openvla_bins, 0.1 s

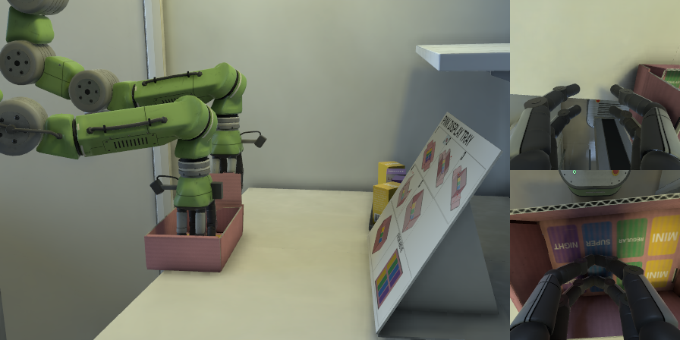R -110 154 1145, 3 98 22, 22 -22 95, 0, tips 19 -5 145, 18 4 145, -18 3 145, -18 -6 145. L -63 55 1358, 1 99 16, -16 16 -97, 44, tips 19 30 147, 18 -30 146, -18 -30 147, -18 31 147. Base. Camera 405, -2 -98 -21

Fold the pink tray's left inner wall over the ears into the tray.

128 128 128 128 128 128 1 128 128 128 128 128 128 128 128 128 128 128 128 128 127 114 129 127 132 89 128 128 128 128 128 128 128 128 128 128 128 128 128 128 128
